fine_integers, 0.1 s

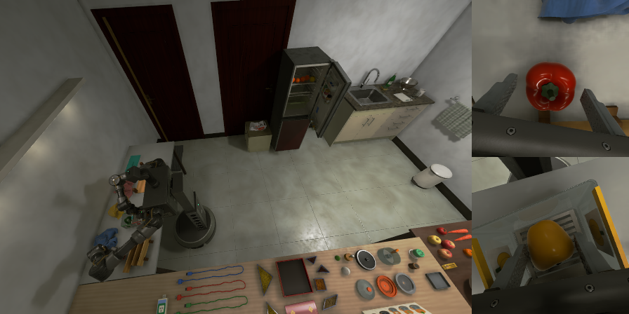R 308 23 51, -38 3 -93, 10 100 0, 65. L 526 343 70, 6 -3 -100, -46 -89 0, 90. Base. Camera -473 749 1702, -11 -60 -79, -98 21 -3
30755,2266,5132,-1377,-27496,-226,6488,52636,34286,7021,30390,-7414,992,9026,0,0,0

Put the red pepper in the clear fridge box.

30722,2250,5144,-1375,-27503,-237,6488,52553,34264,5263,30392,-7408,1041,9026,6,0,2
